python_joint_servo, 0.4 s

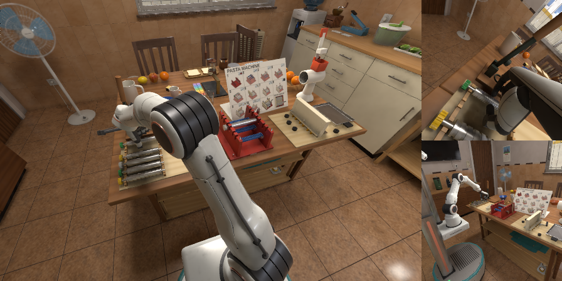R joints -27 33 90 -46 32 47, 723 293 24, 1 -1 -100, 100 2 1, 13, tips 24 43 154, 25 90 156, 9 64 90, -14 60 80, -31 59 73. Torso joints 367. Base. Head -18 46. Camera 19 133 675, 66 -21 -72, -30 -95 0
arm.servo_j([-0.478, 0.573, 1.570, -0.795, 0.561, 0.818])
arm.gripper.move(0.013)
arm.move_thumb(0.024, 0.043, 0.154)
arm.move_index(0.025, 0.090, 0.156)
arm.move_middle(0.009, 0.064, 0.090)
arm.move_ring(-0.014, 0.060, 0.080)
arm.move_little(-0.031, 0.059, 0.073)
torso.move(0.367)
base.move(0.000, 0.000, 0.000)
head.move(-0.308, 0.800)

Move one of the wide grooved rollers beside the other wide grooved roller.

arm.servo_j([-0.473, 0.510, 1.535, -0.624, 0.713, 0.569])
arm.move_thumb(0.025, 0.042, 0.154)
arm.move_index(0.025, 0.091, 0.156)
arm.move_middle(0.009, 0.063, 0.100)
arm.move_ring(-0.014, 0.057, 0.088)
arm.move_little(-0.031, 0.056, 0.080)
head.move(-0.306, 0.801)
